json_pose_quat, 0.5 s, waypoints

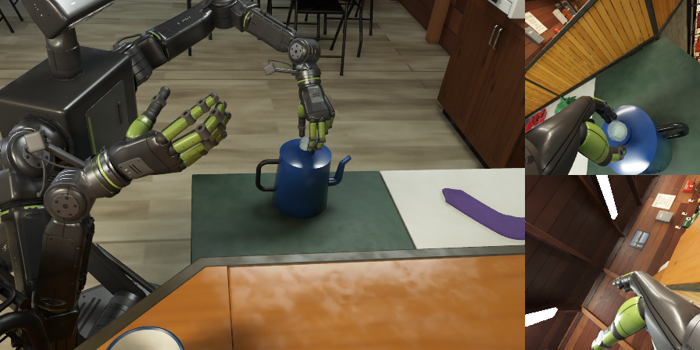R 395 -249 562, 31 82 47, 84 -47 27, 96, tips 15 -12 123, 21 106 124, 4 106 125, -13 107 122, -28 104 102. L 518 243 209, -1 0 -100, -60 80 0, 49, tips 15 -15 124, 24 -78 125, 7 -78 125, -10 -40 66, -21 -39 60. Base. Camera 638 -825 909, -17 77 -61, 97 25 6
{"right": {"position": [0.395, -0.249, 0.562], "rotation": [0.373, -0.375, -0.353, -0.772], "gripper": 0.096, "thumb": [0.015, -0.012, 0.123], "index": [0.021, 0.106, 0.124], "middle": [0.004, 0.106, 0.125], "ring": [-0.013, 0.107, 0.122], "little": [-0.028, 0.104, 0.102]}, "left": {"position": [0.518, 0.243, 0.209], "rotation": [0.005, 0.315, -0.949, 0.000], "gripper": 0.049, "thumb": [0.015, -0.015, 0.124], "index": [0.024, -0.078, 0.125], "middle": [0.007, -0.078, 0.125], "ring": [-0.010, -0.040, 0.066], "little": [-0.021, -0.039, 0.060]}, "base": [0.000, 0.000, 0.000]}

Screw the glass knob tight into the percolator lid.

{"right": {"position": [0.396, -0.250, 0.561]}, "left": {"position": [0.517, 0.241, 0.210], "rotation": [0.009, 0.623, -0.782, 0.001], "thumb": [0.015, -0.014, 0.124], "middle": [0.007, -0.079, 0.125]}}
